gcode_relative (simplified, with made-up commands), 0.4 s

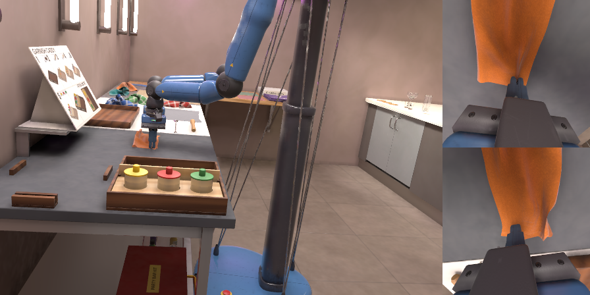R 499 -134 864, 1 0 -100, 97 23 1, 0. L 455 62 864, 1 0 -100, -97 -23 -1, 2. Base. Camera 124 1554 1286, 3 -97 -26, -99 -6 10

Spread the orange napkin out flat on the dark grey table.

T1 G91 G1 X0.9 Y0.7 Z6.0
T2 G91 G1 X0.0 Y0.0 Z0.0 A0.0 B0.0 C0.0 S3.2
